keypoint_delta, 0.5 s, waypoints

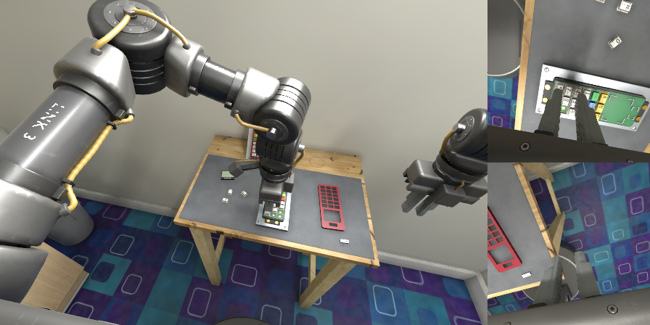R 379 430 259, 0 100 0, 96 0 -29, 18. L 66 487 309, 0 100 0, 22 0 98, 18. Base. Camera 540, 0 73 68, 100 0 0

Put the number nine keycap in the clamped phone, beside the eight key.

R499500500500500501500499500 L400513533500500499500500499 B501500500
